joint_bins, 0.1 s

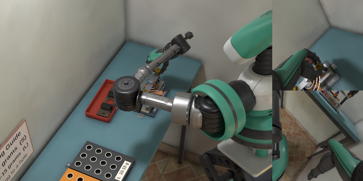R joints -41 44 3 136 43 -45 -23, 262 -200 693, 0 0 -100, 71 71 0, 96, tips 15 -12 123, 21 106 124, 4 106 125, -12 107 122, -28 104 102. L joints 92 37 -86 115 48 -96 94, 507 81 917, 0 0 -100, -94 -33 0, 18, tips 15 -31 124, 23 -63 125, 6 -65 124, -10 -40 63, -21 -39 57. Torso joints 215. Base. Camera -554 938 2123, 59 -41 -70, -57 -82 0

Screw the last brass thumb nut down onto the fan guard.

128 128 128 128 128 128 128 255 128 128 128 128 128 128 128 128 128 128 128 128 128 128 128 126 140 129 132 131 153 94 8 128 128 128 128 128 128 128 128 128 128 128 127 128 128 128 128 128 128 128
